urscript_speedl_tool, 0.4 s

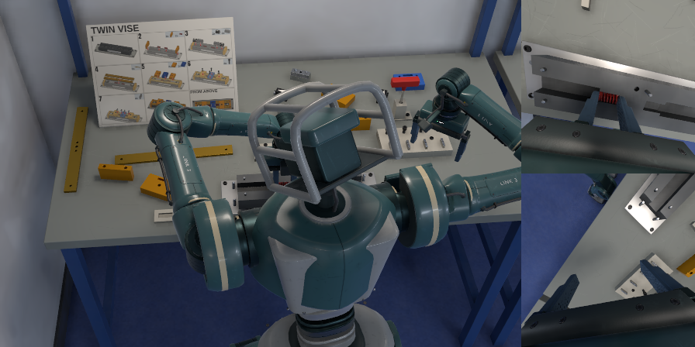R 439 1231 1164, 0 100 -1, -84 1 55, 110. L 56 1351 1152, 0 100 2, 100 0 7, 33. Base. Camera 1409, 0 75 66, 100 1 0

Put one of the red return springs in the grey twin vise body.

speedl(in_tool([0.000, 0.000, 0.000, 0.00, 0.00, 0.00]), a=5) # right
rq_move(0) # right
speedl(in_tool([0.001, -0.001, -0.013, 0.00, 0.00, 0.00]), a=5) # left
rq_move(144) # left
set_base([0.000, 0.000, 0.000])
